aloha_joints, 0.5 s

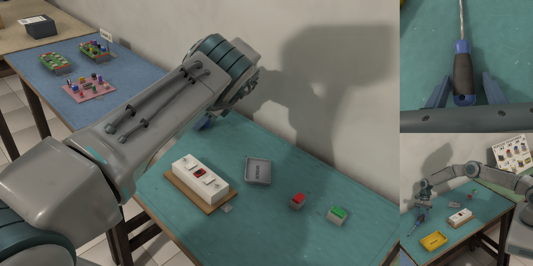R joints 15 81 27 45 5 60 77, 750 51 16, 1 53 -85, 100 0 1, 51. Torso joints 600. Base. Camera -13 -214 589, 75 26 -61, 34 -94 2
[0.269, 1.414, 0.478, 0.788, 0.086, 1.054, 1.352, 0.46, 0.600, 0.000, 0.000, 0.000]

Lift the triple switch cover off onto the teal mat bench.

[0.286, 1.110, 0.397, 1.146, 0.085, 0.908, 1.523, 0.63, 0.600, 0.000, 0.000, 0.000]
